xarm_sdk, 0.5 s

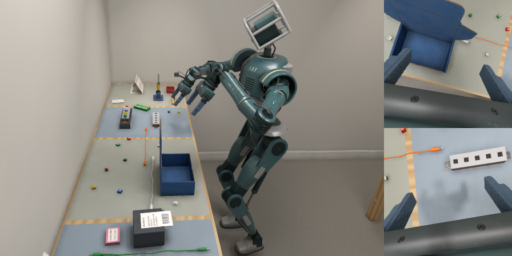R 468 -238 186, 57 -2 -82, -2 -100 1, 110. L 464 227 343, 57 -1 -82, -1 -100 0, 110. Base. Camera 751 1480 906, -20 -86 -46, -98 20 6
right.set_servo_cartesian([467.6, -237.7, 186.4, 179.3, -34.7, -0.7])
right.set_gripper_position(850)
left.set_servo_cartesian([464.4, 226.7, 343.1, 179.9, -34.8, -0.4])
left.set_gripper_position(850)
base.move(0.0, 0.0, 0.0)

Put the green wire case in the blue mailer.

right.set_servo_cartesian([467.4, -238.1, 186.3, 179.3, -34.8, -0.8])
left.set_servo_cartesian([464.1, 226.2, 343.4, 179.9, -34.8, -0.5])
base.move(29.8, -71.8, -1.9)
